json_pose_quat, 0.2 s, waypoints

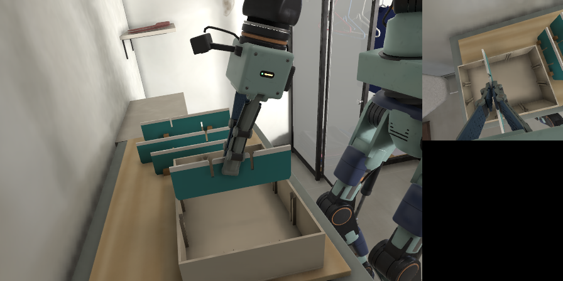R 594 192 975, 33 -5 -94, -15 -99 0, 3. Base. Camera 709 569 1213, -20 -87 -44, -95 29 -13
{"arm": {"position": [0.594, 0.192, 0.975], "rotation": [0.013, 0.983, -0.073, 0.167], "gripper": 0.003}, "base": [0.000, 0.000, 0.000]}

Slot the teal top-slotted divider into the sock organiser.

{"arm": {"position": [0.594, 0.205, 0.968], "rotation": [0.011, 0.983, -0.073, 0.168], "gripper": 0.000}}
